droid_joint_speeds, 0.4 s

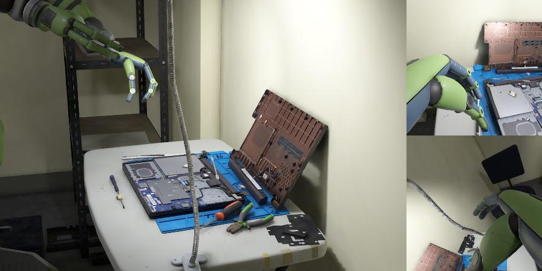R joints 19 -29 1 136 79 -24 -13, 470 -488 413, 88 7 -47, 4 -100 -7, 118, tips 15 -28 141, 23 110 144, 6 110 144. L joints -60 35 -36 117 -35 -4 83, 585 -98 193, 5 -54 -84, -99 -13 2, 36, tips 15 -10 146, 23 -61 144, 6 -61 144. Torso joints 351. Camera 354 -1687 597, 25 92 -31, 97 -26 0

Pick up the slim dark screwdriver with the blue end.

[0.00, 0.00, 0.00, 0.00, 0.01, 0.00, 0.00, 0.00, 0.000, 0.000, 0.000, 0.000, 0.000, 0.000, 0.000, 0.000, 0.000, -0.38, 0.34, 0.10, -0.39, 0.18, 0.66, 0.02, 0.88, 0.000, -0.036, 0.003, -0.003, 0.020, -0.008, 0.000, 0.012, -0.005, 0.000]
